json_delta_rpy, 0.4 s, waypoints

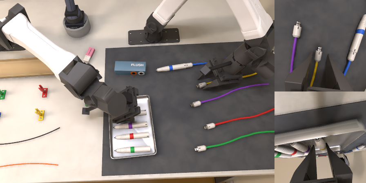R 390 204 17, -3 66 -75, -100 -6 -1, 30. L 283 454 15, 6 -40 -92, -96 -27 6, 38. Camera 672 244 758, -44 -2 -90, 3 100 -4

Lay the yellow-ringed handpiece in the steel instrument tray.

{"right": {"position": {"x": -2.3, "y": -4.2, "z": 4.2}, "rotation": {"roll": -1.0, "pitch": 0.7, "yaw": 0.0}}, "left": {"position": {"x": -0.8, "y": -1.8, "z": 7.8}, "rotation": {"roll": -0.2, "pitch": 0.1, "yaw": -0.3}}}
